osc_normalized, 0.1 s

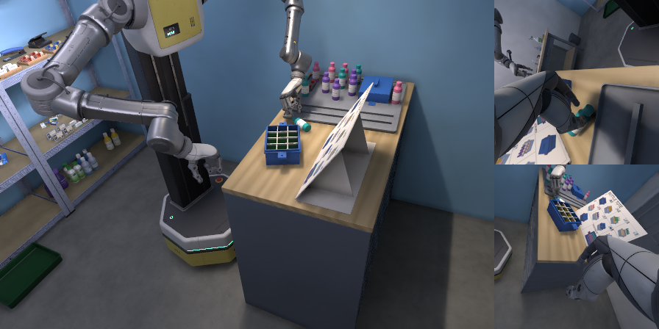R 551 -326 981, 0 0 -100, 34 94 0, 31, tips 13 18 134, 16 83 135, 7 47 80, -11 44 71. L 456 277 872, 48 -15 -87, 31 95 1, 12, tips 15 -30 134, 17 -70 135, 7 -47 80, -11 -43 70. Base. Camera 1272 -845 1700, -56 54 -62, 75 66 -11

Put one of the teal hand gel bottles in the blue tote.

[0.000, 0.000, 0.000, 0.000, 0.000, 0.000, 0.40, 0.000, 0.000, 0.000, 0.000, 0.000, 0.000, 0.000, 0.000, 0.000, 0.000, 0.000, 0.000, 0.000, -0.002, -0.006, 0.000, 0.000, 0.000, 0.69, 0.000, 0.000, 0.000, 0.000, 0.000, 0.000, 0.000, 0.000, 0.000, 0.000, 0.000, 0.000, 0.000, 0.000, 0.000]
